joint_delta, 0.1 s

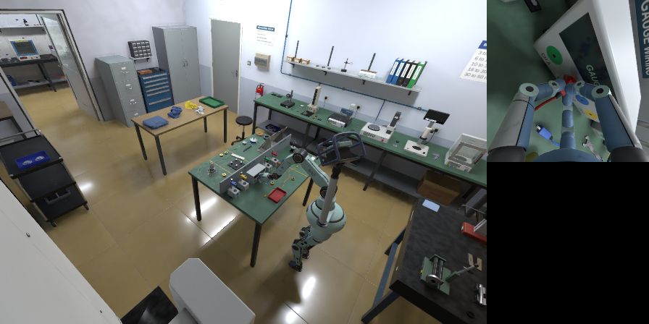R joints -1 44 108 8 -27 55, 652 -1 57, 76 -5 -65, 28 -88 39, 4, tips 0 -13 145, 2 2 140, -12 6 145. Torso joints 308. Base. Camera -149 1499 1551, 45 -66 -61, -80 -59 5

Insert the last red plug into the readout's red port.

R500501501499497501496t500516491i497499499m517483486 B500500500
